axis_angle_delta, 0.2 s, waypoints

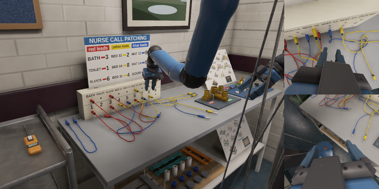R 285 34 991, -6 68 -73, 100 9 0, 94. L 512 472 915, 31 15 -94, 41 -91 -1, 30. Base. Camera -560 359 1269, 93 14 -35, 15 -99 0

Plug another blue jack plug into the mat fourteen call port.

right position: -0.1 0.0 0.0; rotation: -0.09 -0.94 -0.32 0.1
left position: -4.7 -2.4 -0.7; rotation: -0.07 0.17 -0.98 17.7
base: 0.0 0.0 0.0
